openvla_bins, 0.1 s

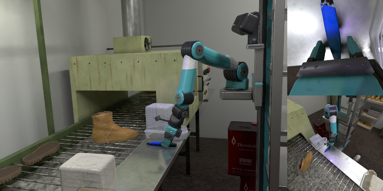R 124 248 1466, -34 90 29, 33 -18 93, 64. Camera 523, -5 -98 -17

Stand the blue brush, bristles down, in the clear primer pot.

128 128 128 128 128 128 64
